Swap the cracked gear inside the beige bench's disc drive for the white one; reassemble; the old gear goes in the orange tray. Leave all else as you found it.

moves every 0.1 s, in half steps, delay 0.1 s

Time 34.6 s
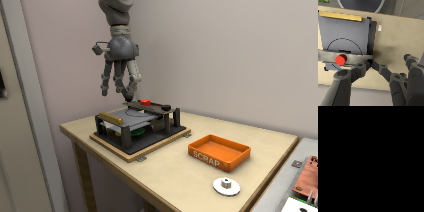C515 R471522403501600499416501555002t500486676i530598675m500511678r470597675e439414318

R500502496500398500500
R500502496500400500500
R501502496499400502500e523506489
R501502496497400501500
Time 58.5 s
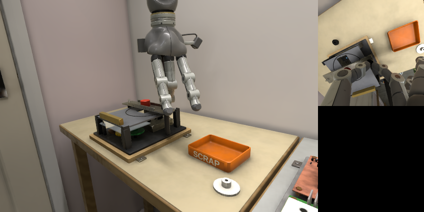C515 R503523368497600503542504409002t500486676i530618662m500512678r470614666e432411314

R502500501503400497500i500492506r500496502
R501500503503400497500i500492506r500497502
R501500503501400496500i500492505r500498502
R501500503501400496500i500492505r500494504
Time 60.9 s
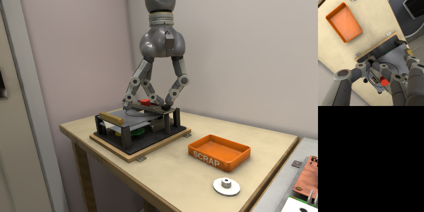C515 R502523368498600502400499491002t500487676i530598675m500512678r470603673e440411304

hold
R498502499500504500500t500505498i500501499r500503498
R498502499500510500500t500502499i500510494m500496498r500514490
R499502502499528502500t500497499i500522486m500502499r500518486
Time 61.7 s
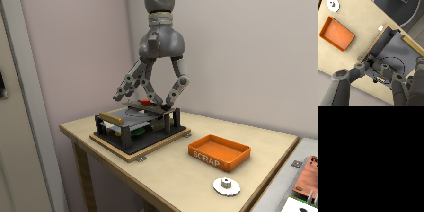C515 R501523369498600502410497544011t500482676i530623658m500516678r470619662e439411305

R503500503497600501500r500505496
R503500503497600501500
R502500501499600504500t500501500m500499500r500504496
R502500501499600504500
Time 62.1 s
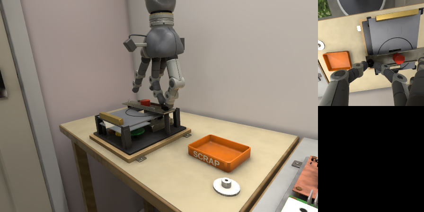C515 R502523369498600502467497594014t500480676i530624657m500517678r470623658e438411307

R502500501497600501500
R502500501497600501500r500501499
R503500499499600502500
R503500499499600502500
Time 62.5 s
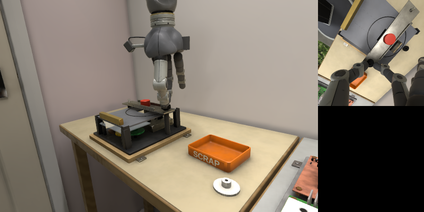C515 R503523369498600502543499590012t500481676i530624657m500516678r470624657e437411309

R503500499497600503500
R501500498497600503500
R501500496499598502500
R501500496499598502500
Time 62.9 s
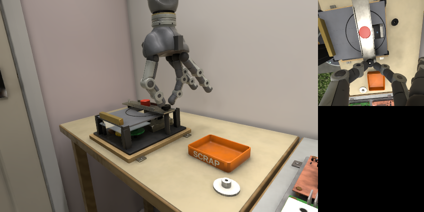C515 R503523369498600502594501534012t500481676i530624657m500516678r470624657e435411311

R501500498497600501500
R501500498497600501500
R499500497499600502500
R499500497499600504500
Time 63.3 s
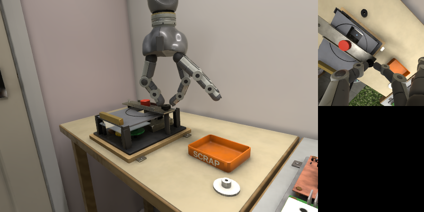C515 R503523368498600502591503459012t500481676i530624657m500516678r470624657e433411313

R499500497497600503500
R498500499497600501500
R496500499497600501500
R496500499497600501500
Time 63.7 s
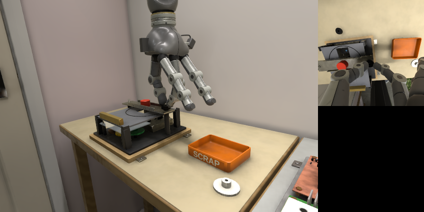C515 R503523368498600502536503407012t500481676i530624657m500516678r470624657e431411315

R498500499499600502500
R498500499499600504500
R498500499497600503500
R497502501497598501500
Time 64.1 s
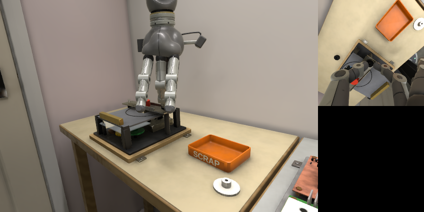C515 R502523368498600502460501408012t500481676i530624657m500516678r470624657e429411317

R497500503497580501500
R498500499499540502500
hold
hold
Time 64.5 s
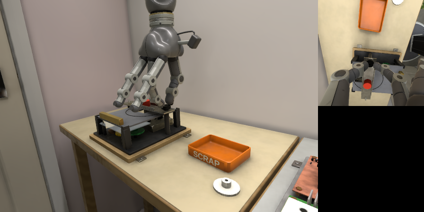C515 R502523368498600503429500429012t500481676i530624657m500516678r470624657e428411318

R500500500
Rt500505500m500496500
R500500500500498500500
R500500500500490500500t500505500m500496500
R500500500500476500500t500506499m500496500
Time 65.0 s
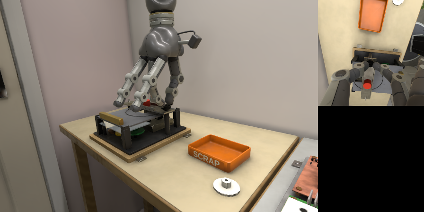C515 R502523368498600503431500428006t500484676i530624657m500513678r470624657e428411318

R500502500501454498500t500506500m500496501
R503500499501428498500t500502500m500499500
R503500499501408498500t500503499i500499501m500496498r500499501
R503502499501402498500t500505497i500494505m500493496r500493506
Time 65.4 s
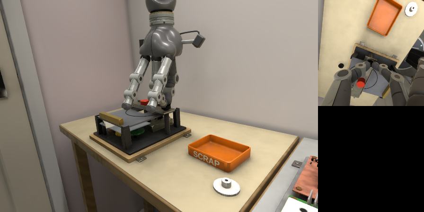C515 R502523368498600502468501405002t500486677i530624657m500512679r470624657e429411317

R503502499503402499500i500493506
R502502501503404499500i500493506r500492506
R502500501501404496500i500492506r500492506
R502500501501402496500i500492506r500492506
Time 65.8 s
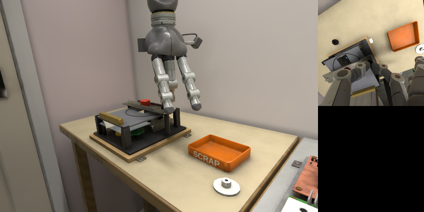C515 R503523368498600502542503409002t500486676i530618663m500511678r470617663e431411315

R502500501503402499500i500492506r500492505
R502500501503402499500i500492505r500492505
R499500502501402498500i500494504r500492505
R499500502501402498500i500497502r500492505
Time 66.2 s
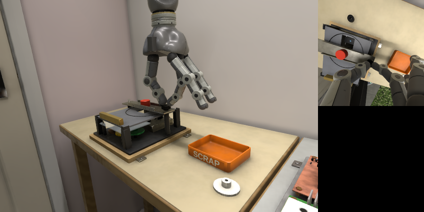C515 R503523368498600502593502463002t500486676i530608670m500512678r470607670e433411313

R500500500503402499500i500496502r500492504
R500500500503400499500i500498501
R499500502501398498500
R499500502501398496500i500497501m500492497r500498501
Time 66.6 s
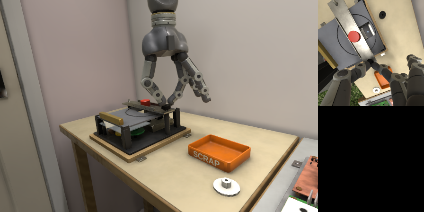C515 R503523369498600502592501538002t500486676i530604672m500512678r470598674e435411311

R500500500503398499500
R500500500503400499500
R499500502501400498500i500496502
R498500499501400496500
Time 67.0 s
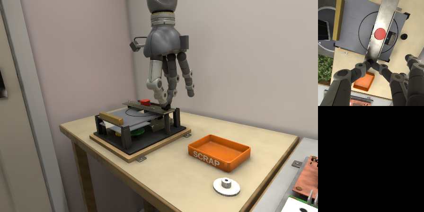C515 R502523369498600502539499592002t500486676i530601673m500512678r470597675e437411310

R498500499503402499500
R498500499503402499500
R498500499501402498500
R498500499501402498500
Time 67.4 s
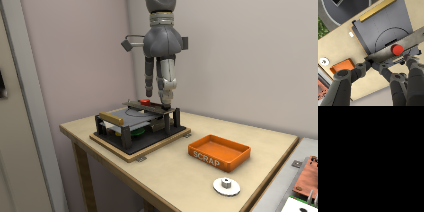C515 R502523369498600502464498593002t500487676i530598675m500512678r470597675e438411307

R498500499501404498500
R499500497503404499500
R499500497503402499500
R499500497501402498500
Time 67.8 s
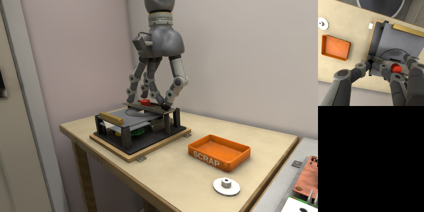C515 R502523369499600502410498543002t500487676i530598675m500512678r470597675e439411305

R499500497501402498500
R499500497501406498500
R501500498500438500500
R500500500500476500500
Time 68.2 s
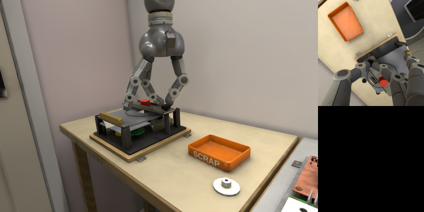C515 R502523368499600502403499474002t500486676i530598675m500512678r470597675e440411304

hold
hold
R500500500500504500500i500501499m500493497r500502499
R500500500500510500500t500501499i500510494m500497498r500511494
